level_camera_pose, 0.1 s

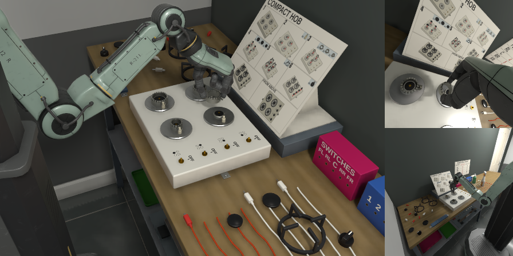R 65 629 906, -1 100 0, 100 1 6, 23, tips 19 27 149, 20 83 150, 8 54 76, -14 52 67. Base. Camera 1559, 0 64 77, 100 -1 0
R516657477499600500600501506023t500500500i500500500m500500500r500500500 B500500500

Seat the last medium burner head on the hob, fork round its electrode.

R518658473499600500600501491007t501513498i502488497m500499501
